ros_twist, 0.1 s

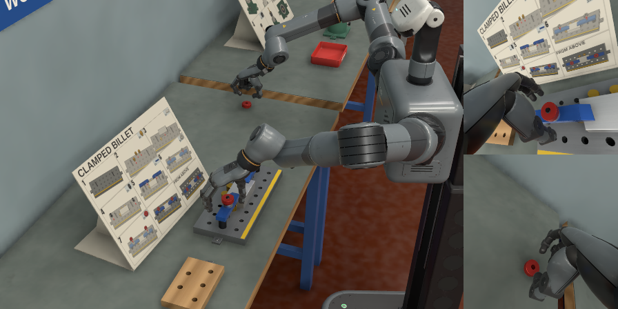R 507 -504 906, 0 -1 -100, 88 -48 0, 23, tips 17 19 108, 26 73 109, 6 44 75, -13 41 66. L 558 161 955, 0 0 -100, -99 -11 0, 69, tips 17 -4 124, 27 -90 125, 6 -90 124, -16 -90 121. Camera 483 1518 2025, 3 -83 -56, -100 -4 -1

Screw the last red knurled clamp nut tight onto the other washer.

right_twist: {linear: {x: 0.000, y: 0.000, z: 0.000}, angular: {x: 0.00, y: 0.00, z: 0.00}}
right_gripper: {position: 0.023}
right_thumb: {thumb_x: 0.000, thumb_y: 0.000, thumb_z: 0.000}
right_index: {index_x: 0.000, index_y: 0.000, index_z: 0.000}
right_middle: {middle_x: 0.000, middle_y: 0.000, middle_z: 0.000}
right_ring: {ring_x: 0.000, ring_y: 0.000, ring_z: 0.000}
left_twist: {linear: {x: -0.015, y: -0.013, z: 0.006}, angular: {x: 0.00, y: 0.00, z: 0.00}}
left_gripper: {position: 0.070}
left_thumb: {thumb_x: 0.000, thumb_y: 0.000, thumb_z: 0.000}
left_index: {index_x: 0.000, index_y: 0.000, index_z: 0.000}
left_middle: {middle_x: 0.000, middle_y: 0.000, middle_z: 0.000}
left_ring: {ring_x: 0.000, ring_y: 0.000, ring_z: 0.000}
